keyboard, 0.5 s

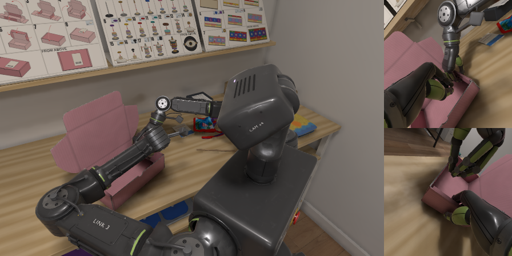R -158 686 790, -1 100 0, -58 -1 -81, 6, tips 16 49 123, 21 69 125, 4 70 124, -13 70 121, -28 70 109. L -148 602 703, -10 98 19, 46 22 -86, 0, tips 15 -38 124, 21 -51 126, 4 -54 125, -13 -52 122, -27 -56 109. Base. Camera 1466, 1 57 82, 100 -2 0

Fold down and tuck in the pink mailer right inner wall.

R> x6 thumb -1 0 0 L> d24 f2 w31 i1 q8 thumb 2 -17 -7 index -1 9 -3 middle 1 4 -2 little 0 1 0
